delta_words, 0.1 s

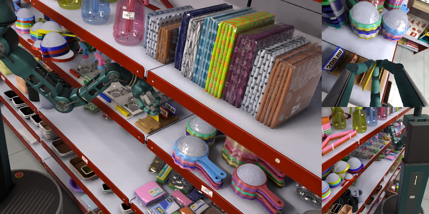R 77 869 1251, 59 70 -40, -71 22 -67, 3, tips 0 -11 153, 8 5 152, -8 4 152. Base. Camera 1315, 6 56 83, 99 -12 0

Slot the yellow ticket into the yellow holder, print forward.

R left 22 up 11 near 8 tipnear 1 tipright 3 close 3t500507497i496497498m504498498 B500500500
